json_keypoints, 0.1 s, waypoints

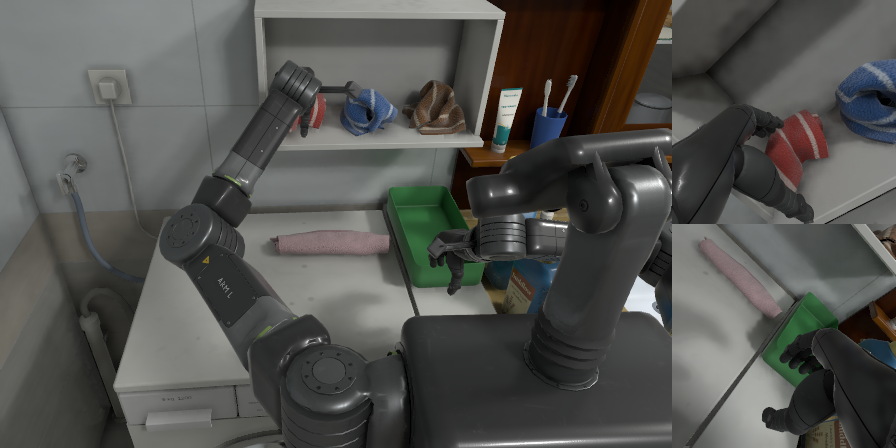R 441 -29 134, 10 2 -100, 98 19 10, 60, tips 15 9 124, 21 84 125, 4 85 125, -13 84 122, -27 86 110. L 711 245 369, 52 0 -86, -86 1 -52, 96, tips 15 12 123, 21 -104 125, 4 -106 125, -12 -107 121, -28 -104 102. Base. Camera -301 249 786, 81 -7 -58, -6 -100 3
{"right": {"points": [429.4, -30.9, 253.1, 402.1, -36.3, 129.7, 480.3, -21.2, 137.7], "thumb": [14.9, 9.3, 124.0], "index": [21.1, 84.2, 125.1], "middle": [4.0, 84.5, 124.9], "ring": [-12.9, 84.3, 122.0], "little": [-27.3, 86.4, 109.5]}, "left": {"points": [649.0, 244.9, 471.9, 661.3, 245.1, 339.1, 760.6, 244.5, 399.0], "thumb": [14.9, 12.3, 123.0], "index": [20.9, -104.2, 124.7], "middle": [4.1, -106.2, 125.2], "ring": [-12.3, -106.8, 121.5], "little": [-27.9, -104.2, 102.3]}, "base": [0.0, 0.0, 0.000]}

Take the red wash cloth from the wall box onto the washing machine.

{"right": {"points": [427.3, -31.6, 253.0, 401.0, -36.9, 129.3, 479.6, -21.9, 138.2], "thumb": [14.9, 9.0, 123.8], "index": [21.1, 84.8, 125.2], "middle": [4.1, 84.2, 124.8], "ring": [-12.4, 83.7, 122.1], "little": [-27.1, 86.4, 109.6]}, "left": {"points": [661.5, 244.5, 469.8, 674.4, 244.8, 337.2, 773.4, 244.3, 397.5], "thumb": [15.1, 12.0, 123.0], "index": [20.9, -104.9, 124.4], "middle": [4.2, -105.9, 125.1], "ring": [-12.2, -106.6, 121.1], "little": [-28.0, -104.0, 102.4]}, "base": [-0.3, 0.1, 0.000]}
